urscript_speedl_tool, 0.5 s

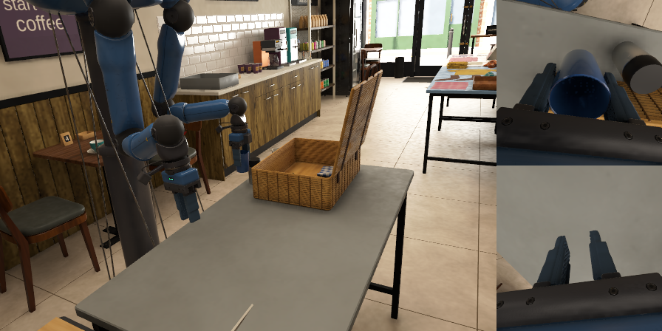R -182 441 867, 12 99 -8, -70 14 70, 29. L -63 512 1463, 0 100 0, 50 0 87, 59. Base. Camera 1451, -3 34 94, 100 7 0

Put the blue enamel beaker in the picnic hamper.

speedl(in_tool([0.000, 0.000, 0.000, 0.00, 0.00, 0.00]), a=5) # right
rq_move(177) # right
speedl(in_tool([-0.056, 0.079, -0.099, 0.00, 0.00, 0.00]), a=5) # left
rq_move(103) # left
set_base([0.000, 0.000, 0.000])
